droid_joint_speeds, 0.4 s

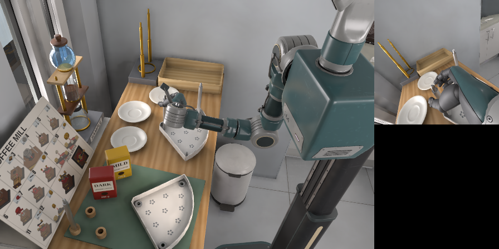R joints -3 6 10 104 -57 -92 146, 396 -455 160, 51 -66 -55, -80 -61 0, 36, tips 15 21 124, 21 72 125, 4 73 125, -13 73 122, -28 75 109. Torso joints 894. Base. Camera 463 564 993, -12 -72 -69, -99 11 5

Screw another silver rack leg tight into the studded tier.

[0.01, 0.00, 0.00, -0.01, 0.00, 0.00, 0.00, 0.62, 0.000, 0.000, 0.000, 0.000, 0.000, 0.000, 0.000, 0.000, 0.000, 0.000, 0.000, 0.000, 0.000, 0.000, 0.000, 0.000, 0.000, 0.000, 0.000]
